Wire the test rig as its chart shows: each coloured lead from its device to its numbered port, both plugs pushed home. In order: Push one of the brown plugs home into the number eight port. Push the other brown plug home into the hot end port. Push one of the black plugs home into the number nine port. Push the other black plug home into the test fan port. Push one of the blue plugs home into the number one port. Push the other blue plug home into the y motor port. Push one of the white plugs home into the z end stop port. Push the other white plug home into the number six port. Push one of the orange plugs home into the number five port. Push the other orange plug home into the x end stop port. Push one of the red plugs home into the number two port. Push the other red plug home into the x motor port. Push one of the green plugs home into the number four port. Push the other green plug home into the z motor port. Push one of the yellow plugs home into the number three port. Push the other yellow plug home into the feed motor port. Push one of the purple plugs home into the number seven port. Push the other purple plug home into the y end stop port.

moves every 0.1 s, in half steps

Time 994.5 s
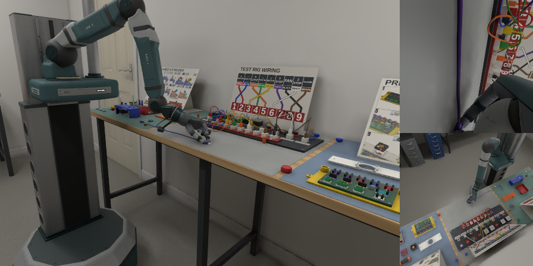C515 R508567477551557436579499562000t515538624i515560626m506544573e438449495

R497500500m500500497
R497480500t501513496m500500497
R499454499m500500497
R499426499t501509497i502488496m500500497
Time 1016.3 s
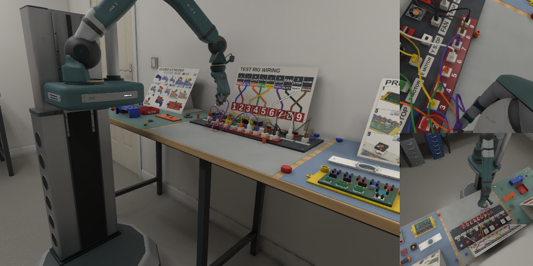C515 R523536523483580558536559428000t515537624i515559627m506545564e452423490

B476501465
R497498500 B465502447
B457502437
R499500499 B457502437
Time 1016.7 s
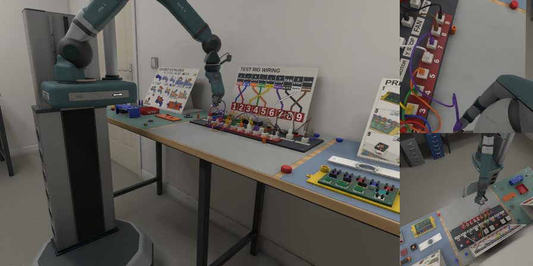C515 R517535514492580560525559424000t515537624i515559627m506545564e443423491

B461502443
B471501456
B483501475
R501500501 B491500492
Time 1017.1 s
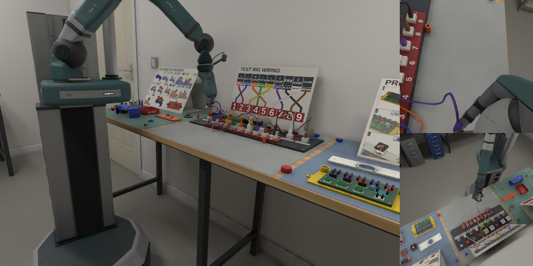C515 R512535507499580560517559421000t515537624i515559627m506545564e435423493

B484500500
B469500500
B453500498
B444500497
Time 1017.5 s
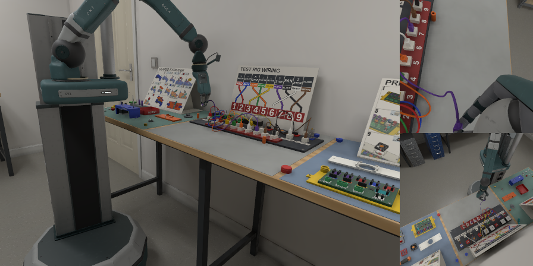C515 R505536518499580560516559421000t515537624i515559627m506545564e429423502

B441501496
R500500500 B444501496
B452500498
B464500500
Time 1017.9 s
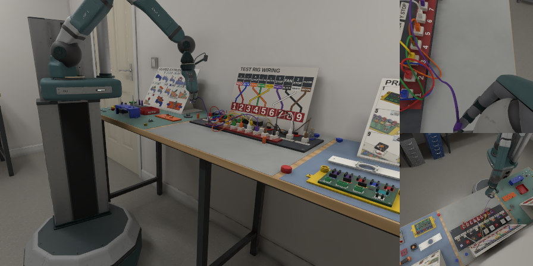C515 R493535536499580560516559421000t515537624i515559627m506545564e417423521

B480500499
hold
hold
hold
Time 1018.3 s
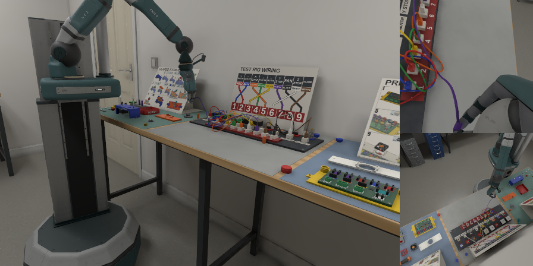C515 R492536537499580560515560421000t515537624i515559627m506545564e414423525

hold
hold
hold
R524500491500498492500
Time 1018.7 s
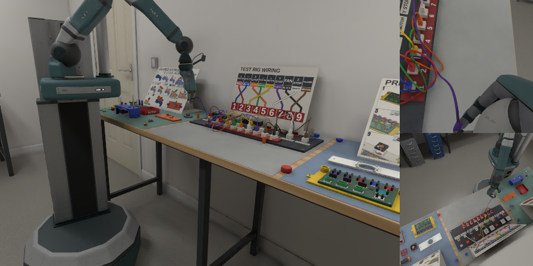C515 R492536538499580560516559421000t515537624i515559627m506545564e414423525

R552500482499496482500
R579500473498492472500
R593500468497492467500i502490497
R599500466494490464500t501510497i502488496m500500499
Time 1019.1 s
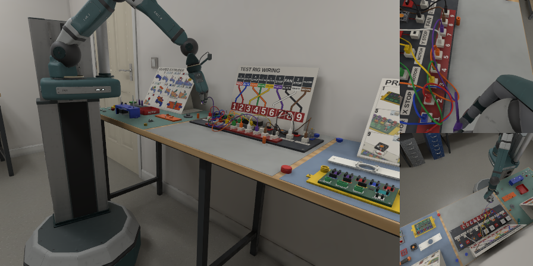C515 R509536533512580559531554422000t515537624i516559627m506545564e418426523

R602500466493490463500t501511496i502487495
R605500463492490461500t501513496i502486495
R605500463492490461500t501515495i502485494m500500499
R605500463490490463500t502516494i503484494
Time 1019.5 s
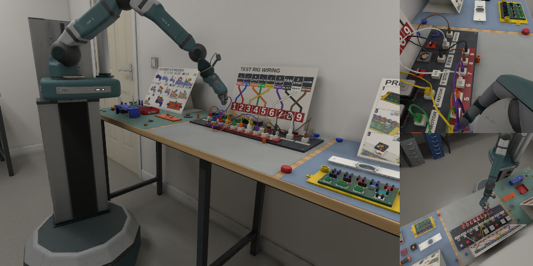C515 R531536526527578557549539422000t515537624i516558626m506545563e426434520

R605500463487490463500
R603500464487492463500t502515495
R600504464486492461500
R600514464484492463500
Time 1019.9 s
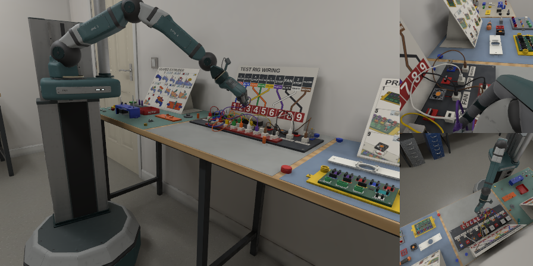C515 R553536520543574552562518424000t515537624i516558626m506545563e434446518

R596530466484494465500i502483494
R583548469487496471500
R566560474488496475500
R546558482491498481500
